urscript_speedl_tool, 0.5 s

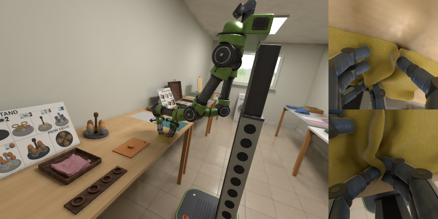R 116 542 1205, -10 98 17, 53 -9 85, 0, tips 0 -11 146, 12 3 147, -12 2 147. L 37 536 1237, 25 97 -8, 14 4 99, 37, tips 0 28 145, 12 -26 147, -12 -26 147. Base. Camera 1381, 3 26 97, 99 -11 0

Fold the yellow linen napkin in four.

speedl(in_tool([0.000, 0.000, 0.000, 0.00, 0.00, 0.00]), a=5) # right
rq_move(255) # right
set_thumb([0.000, 0.000, 0.000]) # right
set_index([0.000, 0.000, 0.000]) # right
set_middle([0.000, 0.000, 0.000]) # right
speedl(in_tool([0.003, -0.002, 0.012, -0.02, 0.00, -0.04]), a=5) # left
rq_move(180) # left
set_thumb([0.000, 0.000, 0.000]) # left
set_index([0.000, 0.000, 0.000]) # left
set_middle([0.000, 0.000, 0.000]) # left
set_base([0.000, 0.000, 0.000])
